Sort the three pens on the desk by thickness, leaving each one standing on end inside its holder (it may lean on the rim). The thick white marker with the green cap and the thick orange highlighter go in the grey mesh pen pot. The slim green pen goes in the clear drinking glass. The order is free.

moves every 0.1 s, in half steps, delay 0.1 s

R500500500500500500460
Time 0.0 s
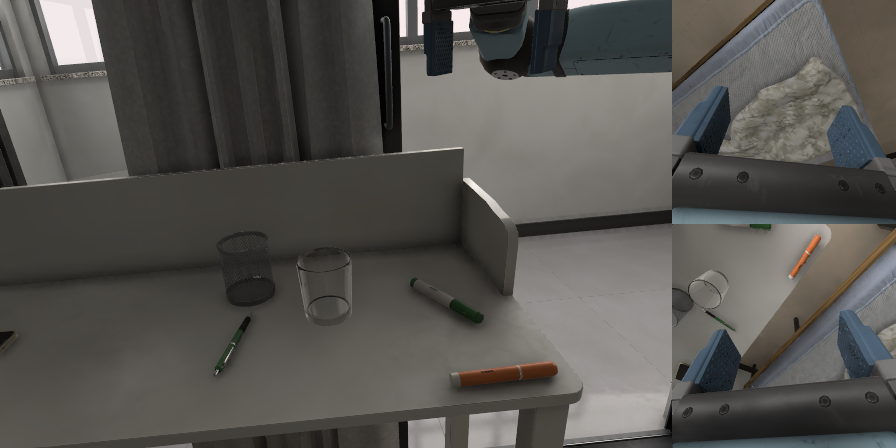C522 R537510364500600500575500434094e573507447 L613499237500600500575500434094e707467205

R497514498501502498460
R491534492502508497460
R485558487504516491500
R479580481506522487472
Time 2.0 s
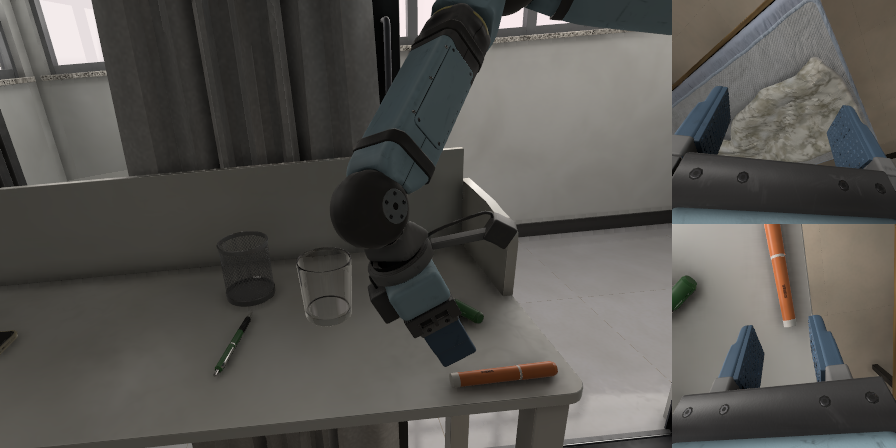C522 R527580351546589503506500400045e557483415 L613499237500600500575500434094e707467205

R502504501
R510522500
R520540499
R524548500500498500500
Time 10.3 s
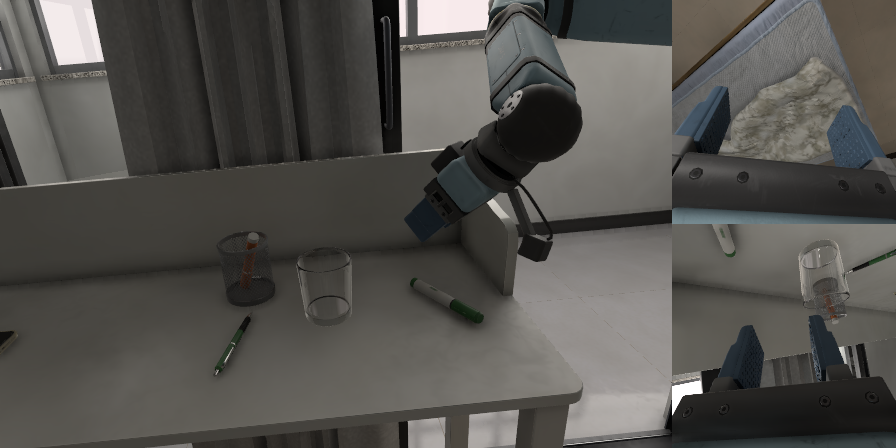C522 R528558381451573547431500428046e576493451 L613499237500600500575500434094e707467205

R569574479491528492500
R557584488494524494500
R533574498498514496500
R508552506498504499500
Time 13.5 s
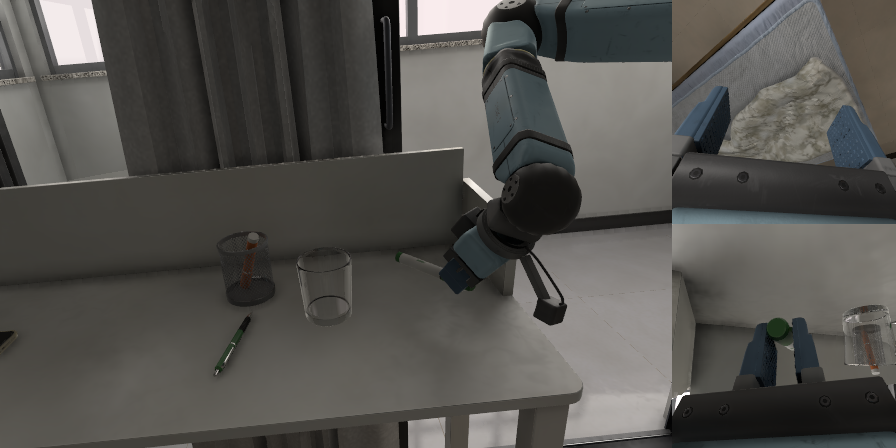C522 R535578385466578553425512435019e574500449 L613499237500600500575500434094e707467205

R464462510515472481500
R466466511515472481500
R465470513514470483500
R465472513514470483500
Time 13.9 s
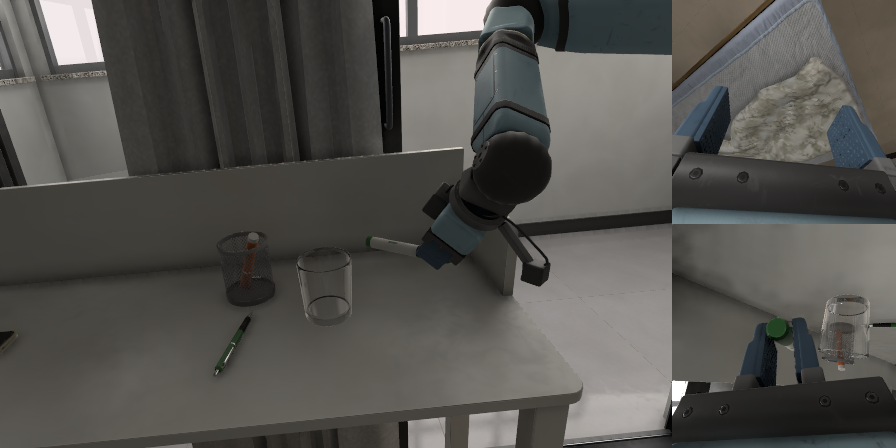C522 R528569387467577554444530423019e575496449 L613499237500600500575500434094e707467205

R466474511514472483500
R466476511515472481500
R468476512515472481500
R468478512515472481500
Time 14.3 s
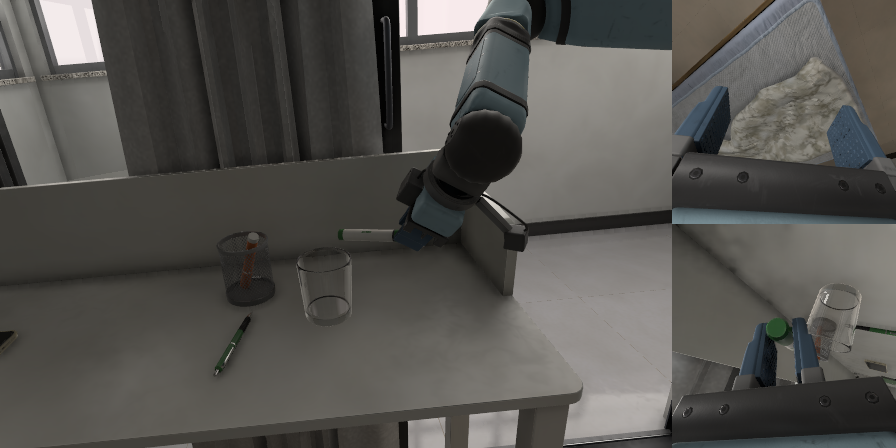C522 R521564390465576555464543417019e575494450 L613499237500600500575500434094e707467205

R466478511514472483500
R466480511514472483500
R468480512515472481500
R468480512515472481500
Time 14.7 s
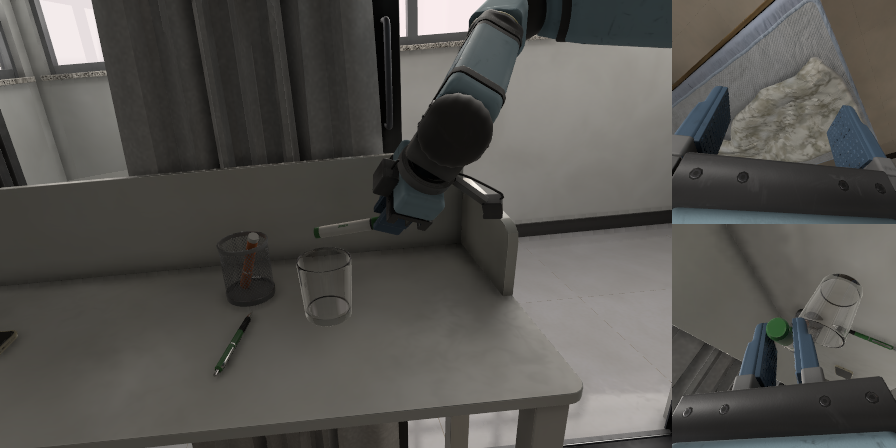C522 R513559392464575555493557418019e576493450 L613499237500600500575500434094e707467205

R468480512514470483500
R466482511514470483500
R466482511515472481500
R468484512515472481500
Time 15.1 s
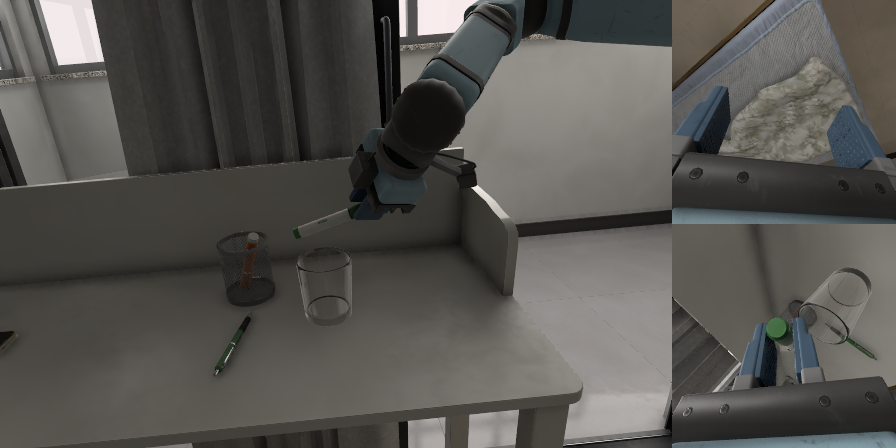C522 R505554395462574555520565427019e576492450 L613499237500600500575500434094e707467205

R468484512512472482500
R468484512514472483500
R465484513515472481500
R465486513515472481500
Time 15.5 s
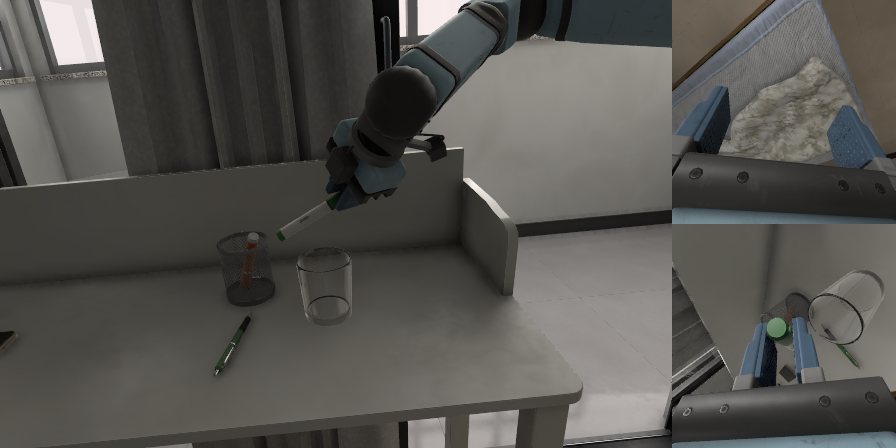C522 R498551398460573555544568441019e575492449 L613499237500600500575500434094e707467205

R466486511514470483500
R466484511514470483500
R465484513515472481500
R464486514515472481500
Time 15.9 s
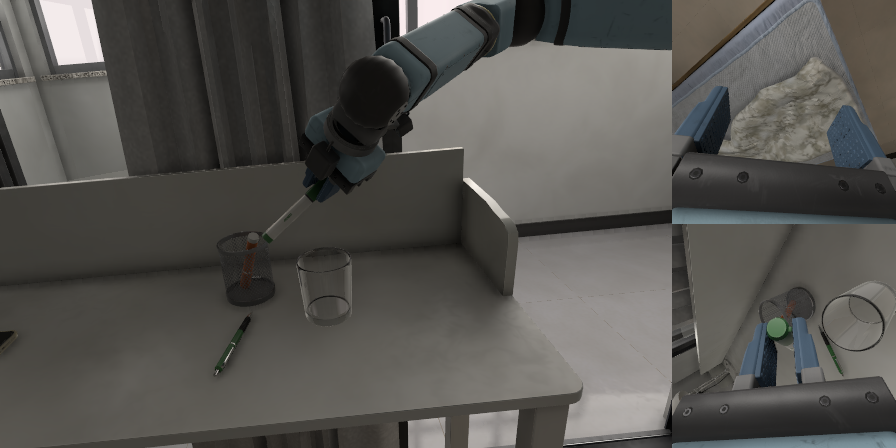C522 R490547400459573554565565461019e574495449 L613499237500600500575500434094e707467205

R464486514514472483500
R464486514514472483500
R462486513515472481500
R459486514515472481500
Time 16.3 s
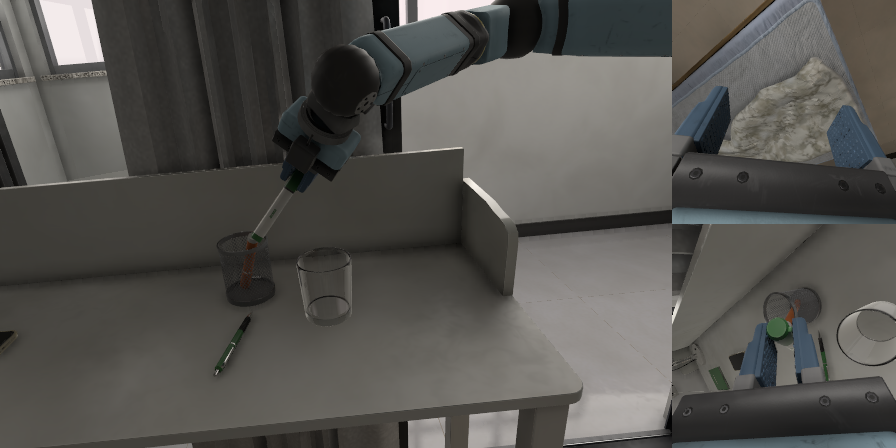C522 R483545403458573553578559480019e573500448 L613499237500600500575500434094e707467205

R459488514514470483500
R458486515514470483500
R458484515515472481500
R456488516515472481500
